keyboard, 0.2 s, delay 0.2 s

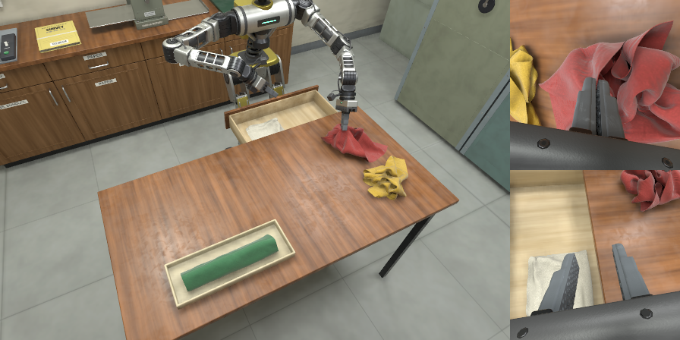R 79 837 1152, 72 68 15, 42 -26 -87, 37. L 396 948 1052, -2 84 -55, -18 54 83, 2. Base. Camera 1845, 0 76 65, 100 -1 0

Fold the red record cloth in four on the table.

L> a2 r37 w9 k1 q1 j5 x2
